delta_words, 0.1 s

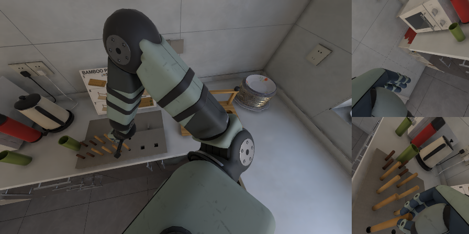R -270 548 218, 1 100 0, -93 1 37, 4, tips 13 32 104, 19 48 104, 5 49 104, -8 35 47. L -570 347 -170, 0 100 0, 99 0 -12, 81, tips 13 10 103, 18 -89 104, 3 -89 105, -11 -90 102. Base. Head -48 56. Camera 1502, 0 83 55, 100 0 0

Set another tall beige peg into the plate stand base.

R right 1 down 1 away 1 close 4t501511496i499495498m500495498r499501500 L right 0 tipaway 0 B500500500 E501500
